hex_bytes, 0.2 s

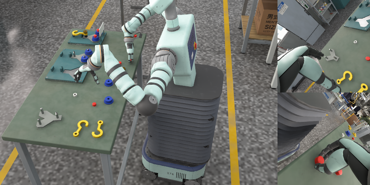R -76 1208 1689, 0 100 0, -1 0 -100, 16, tips 13 24 104, 18 53 105, 3 50 105. L -261 934 1146, 0 100 0, 96 0 -26, 81, tips 13 10 103, 18 -89 104, 3 -89 105. Base. Camera 2022, -1 66 75, 100 2 0

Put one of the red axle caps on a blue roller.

7F67F96DC800800800FE48008008007FB7F07F77FF7F27FD800800800800800800000800800800800800800800800800800800800
